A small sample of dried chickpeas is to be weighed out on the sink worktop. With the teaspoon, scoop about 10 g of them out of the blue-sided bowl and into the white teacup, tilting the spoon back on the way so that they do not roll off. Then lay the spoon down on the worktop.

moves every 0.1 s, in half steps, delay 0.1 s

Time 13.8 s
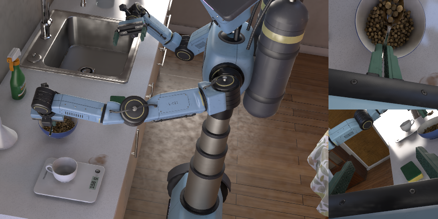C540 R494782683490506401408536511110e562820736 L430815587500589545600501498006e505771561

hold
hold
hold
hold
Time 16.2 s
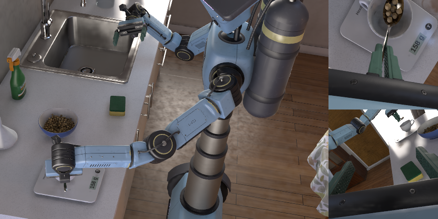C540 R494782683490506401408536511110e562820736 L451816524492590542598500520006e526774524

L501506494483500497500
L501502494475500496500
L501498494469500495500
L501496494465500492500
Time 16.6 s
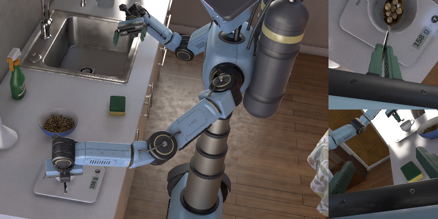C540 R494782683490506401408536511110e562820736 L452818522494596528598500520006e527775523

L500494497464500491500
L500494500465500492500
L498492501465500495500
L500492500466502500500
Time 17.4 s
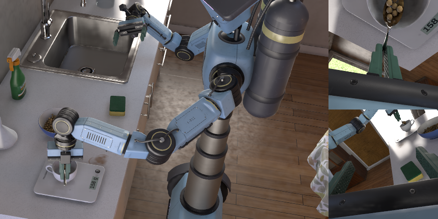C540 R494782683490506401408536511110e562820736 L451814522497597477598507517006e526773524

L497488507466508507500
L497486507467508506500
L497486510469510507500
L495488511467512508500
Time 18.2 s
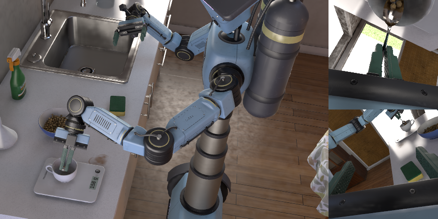C540 R494782683490506401408536511110e562820736 L450809526479573435597521492006e526773524

L497492510476512504500e497484500
L497492507482510503500e498490501
L499494506487508502500e498494501
hold
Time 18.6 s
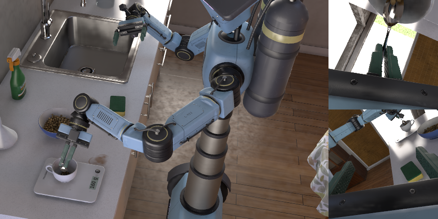C540 R494782683490506401408536511110e562820736 L449807528471561426596522480006e525769524

L500500500497502500500
hold
hold
hold
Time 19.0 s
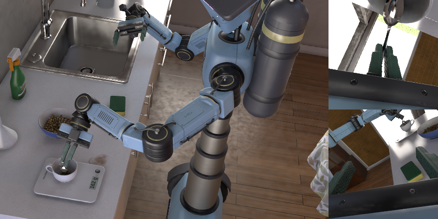C540 R494782683490506401408536511110e562820736 L449807528470559425595521478006e525769524

hold
hold
hold
L499476496513496501500e501476494
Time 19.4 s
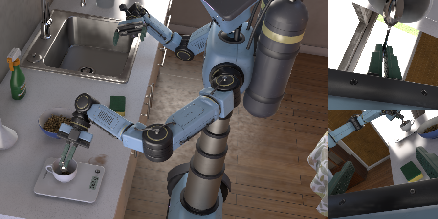C540 R494782683490506401408536511110e562820736 L449807528470559425595521478006e525769524

L501452494524492500500e503460490
L502452499527488496500e499464496
L498474511519488492500
L490490534512490489500
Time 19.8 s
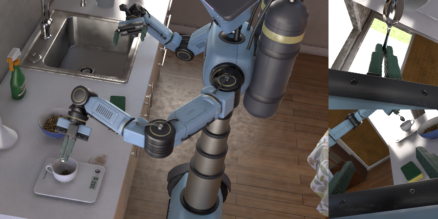C540 R495782683490506401408536511110e562820736 L450800527476570433597522488006e526763523

L483498556509490489500
L481504574505492487500e449482563
L477504589502492486500e445470578
Re500496497 L475502600502494486500e444464591
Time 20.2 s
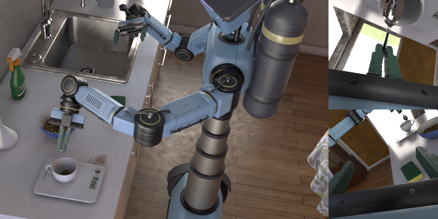C540 R494782683490506401408536511110e562821736 L446800540487576436599513495006e517761532

L474504606505494487500e449466602
L475504603504496488500e456468609
L476504598503498490500e466484605
L479506585503500493500e475500593
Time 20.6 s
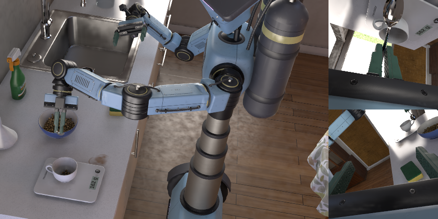C540 R494782683490506401408536511110e562820736 L441800562497578437600503500006e506754554

L483512570504500495500
L487526551503502498500
L491540536504502499500
L494558526504502499500
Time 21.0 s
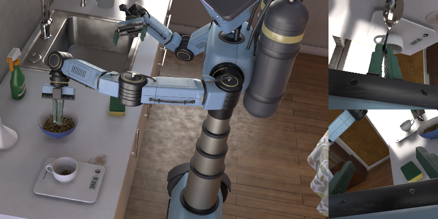C540 R494782683490506401408536511110e562820736 L437804576499579439600500500006e502755571

L496568522506502501500
L498562521506502501500
L499550523506502501500
L500538522507500500500
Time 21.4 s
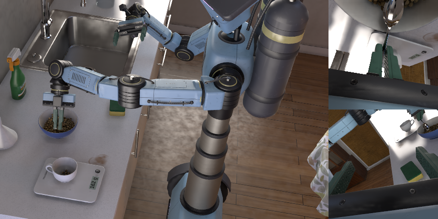C540 R494782683490506401408536511110e562820736 L436817581499582442600500498006e502762576

L500528522507500500500
L500520522509500499500
L502514523512500499500
L500510522517500500500
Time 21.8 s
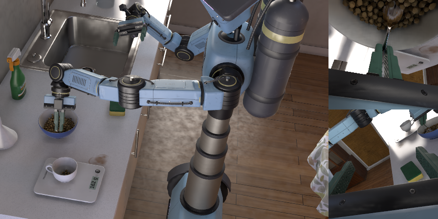C540 R494782683490506401408536511110e562820736 L436823585499585447600500498006e502765579

L500510517519500499500
L500504510520500501500
L500496507522500500500
L500486503524500500500
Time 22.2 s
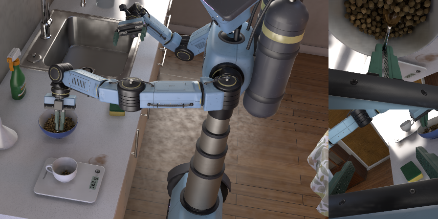C540 R494782683490506401408536511110e562820736 L437824589499591458600500498006e502765576

L500482503529500499500
L499484498530500498500
L499490496530500498500
L499496496532500500500
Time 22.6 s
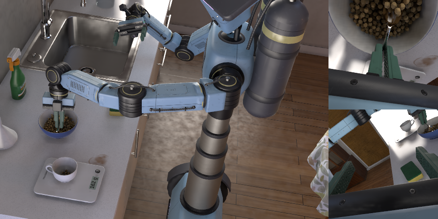C540 R494782683490506401408536511110e562820736 L436821589500598480600500498006e503764567

L501498494534500500500
L500496493536498499500
L499494496536500499500
L499492496534500500500
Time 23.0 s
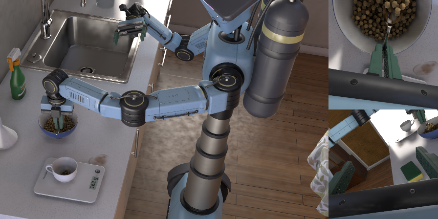C540 R494782683490506401408536511110e562820736 L437820588500600505600500499006e505765558

L499492496534500500500
L499488496534500500500
L500484497536500499500
L500482497532500500500
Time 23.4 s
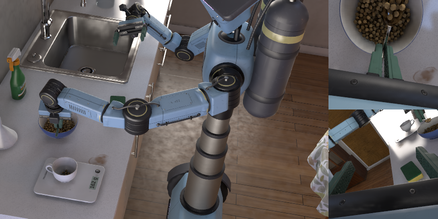C540 R494782683490506401408536511110e562820736 L436818587500595530600500498006e508767550

L499484498524500500500
L500490500514498500500
hold
L500500500
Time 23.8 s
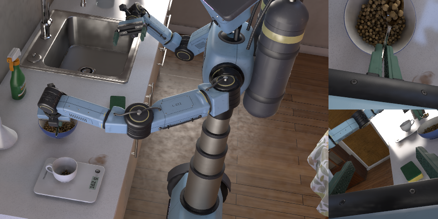C540 R494782683490506401408536511110e562820736 L436815587500590544600500499006e509769547

hold
hold
hold
L501496492
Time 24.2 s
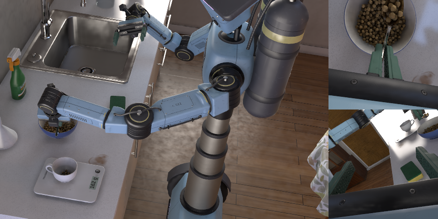C540 R494782683490506401408536511110e562820736 L436815587500589545600500499006e509769547

L505492479
L508490463500498500500
L512490448499494498500
L517490434499492498500
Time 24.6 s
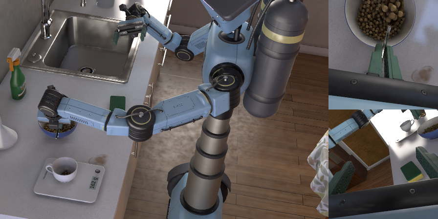C540 R494782683490506401408536511110e562820736 L438814581500590544600500500006e511769544

L519492423500492500500
L520494413500492500500
L522494406500492500500
L524498402500492500500
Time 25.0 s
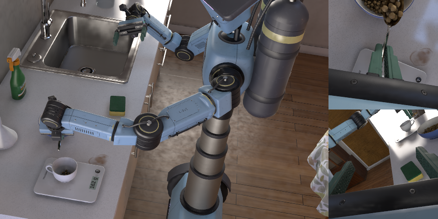C540 R494782683490506401408536511110e562820736 L441812567498590544600500506006e517768534

L523500401500492500500
L522504402499490498500
L522506406499490498500
L523508414499492498500
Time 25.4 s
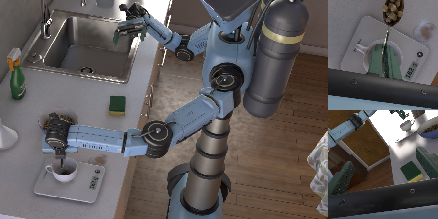C540 R494782683490506401408536511110e562820736 L447812543495590543599500513006e523767525

L518510421500494500500
L515514434498494501500
L512514448497494500500
L509514464
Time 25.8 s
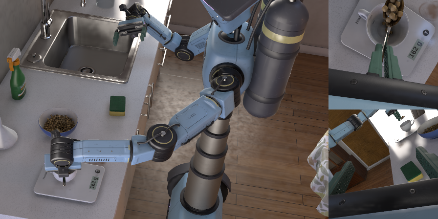C540 R494782683490506401408536511110e562820736 L450815527492590543598500518006e527767522

L507514478497498500500
L504512488490500497500
L501506492482500495500
L499500496475500496500
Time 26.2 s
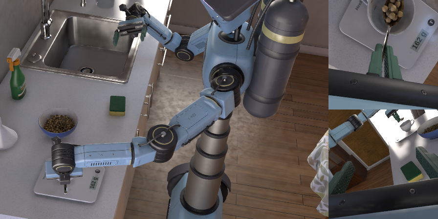C540 R494782683490506401408536511110e562820736 L452817523493592539598499519006e527767521

L501498494468500496500
L500496497464500494500
L499494498463500492500
L498494501464500494500
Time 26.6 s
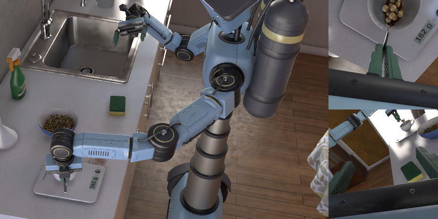C540 R494782683490506401408536511110e562820736 L452817522497599515598500519006e528765521

L500492500468500496500
L500492500467502499500
L500492503465504502500
L499492506465506505500
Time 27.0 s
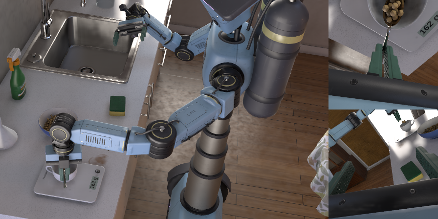C540 R494782683490506401408536511110e562820736 L452816522500600493598502519006e526764522

L498490504466506507500
L498488504466506507500
L497488507467508506500
L497488510467510506500
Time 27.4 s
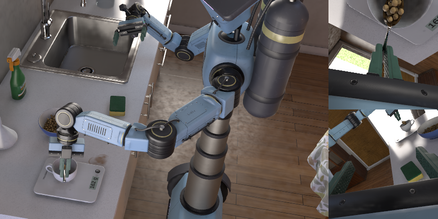C540 R494782683490506401408536511110e562820736 L451813523493593464599512512006e527763522

L497488510467510506500
L497488510466512507500
L497488510466514507500
L495488511467514508500
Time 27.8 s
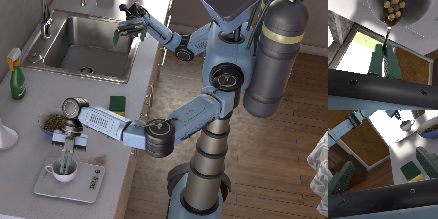C540 R494782683490506401408536511110e562820736 L451811525485581443598518500006e526763523

L495488511469514507500
L497490510472514505500
L497492510475514503500
L499494508482510503500
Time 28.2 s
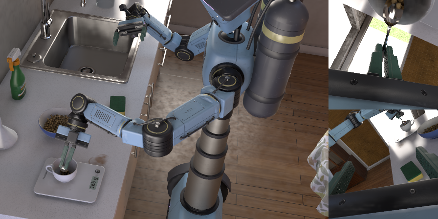C540 R494782683490506401408536511110e562820736 L450808527474566429597521485006e525763524

L499496506487508502500
hold
hold
hold
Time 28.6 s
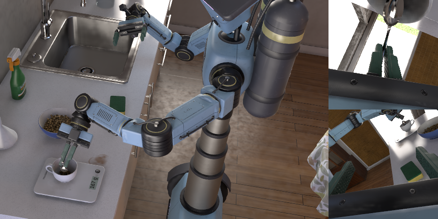C540 R494782683490506401408536511110e562820736 L450808528470559425595521478006e524763524

hold
hold
hold
hold
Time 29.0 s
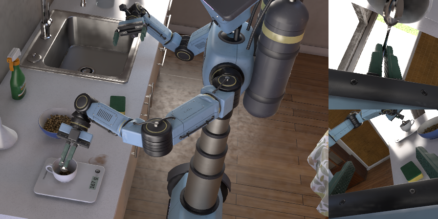C540 R494782683490506401408536511110e562820736 L450808528470560425595521478006e524763524

hold
L499476496510496500500
L500454493522492500500
L500454497525490497500
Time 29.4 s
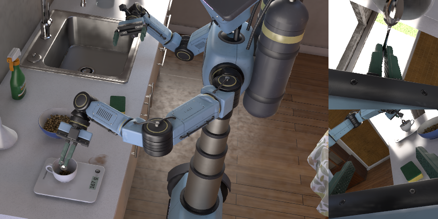C540 R494782683490506401408536511110e562820736 L449806528471561427596521480006e525763524

L500470507520488493500
L492488527513490491500
L485498545509492491500
L481504564506492491500
